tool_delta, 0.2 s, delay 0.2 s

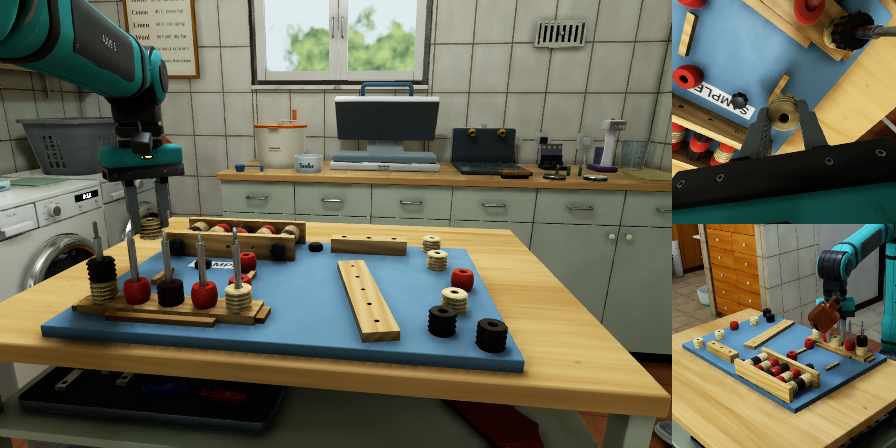R -301 179 663, 0 100 1, -78 0 -62, 31. Camera 1180, 0 26 96, 100 0 0

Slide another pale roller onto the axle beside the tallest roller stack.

R581544439500500500490
